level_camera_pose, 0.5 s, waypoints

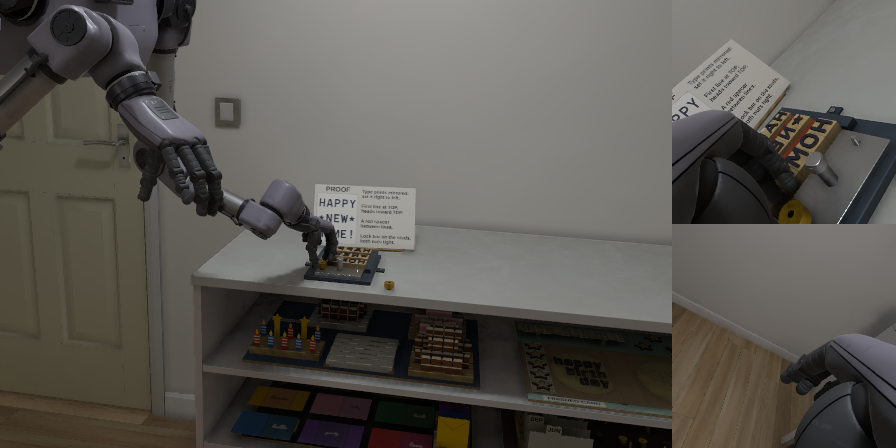R -203 213 892, 0 100 0, 90 0 -43, 96, tips 15 -12 123, 26 105 124, 5 106 125, -16 106 122, -40 102 103. L -14 514 1571, 11 98 15, -58 19 -79, 30, tips 15 -24 124, 22 -69 125, 5 -69 125, -11 -41 63, -27 -38 57. Base. Camera 558, 1 26 97, 100 -4 0
R449553473500600500590500457096t500500500i500500500m500500500r500500500l500500500 L496629643511598515442519421030t500500500i500500500m500500500r500500500l500500500 B500500500

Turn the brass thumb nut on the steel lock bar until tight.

L495628650511597524459526412030t500499500r500501503l500500502
